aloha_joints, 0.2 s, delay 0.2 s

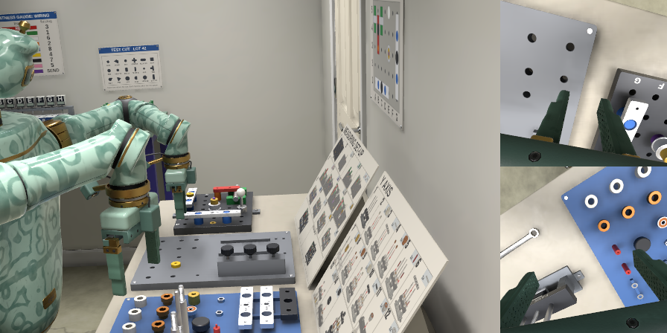R joints 124 53 -99 114 144 -114 107, 447 -238 167, -1 0 -100, 17 99 0, 110. L joints 113 77 -104 131 125 -106 95, 374 324 67, 0 1 -100, -12 99 1, 34. Torso joints 271. Base. Camera 785 -1147 599, -15 95 -27, 99 14 -6
[1.979, 1.339, -1.814, 2.293, 2.183, -1.852, 1.651, 0.31, 2.157, 0.924, -1.736, 1.984, 2.516, -1.985, 1.873, 1.00, 0.271, 0.000, 0.000, 0.000]

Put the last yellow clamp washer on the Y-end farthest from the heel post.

[1.937, 0.984, -1.804, 2.272, 2.134, -1.736, 1.925, 0.31, 2.158, 0.925, -1.736, 1.984, 2.517, -1.985, 1.873, 1.00, 0.271, 0.000, 0.000, 0.000]
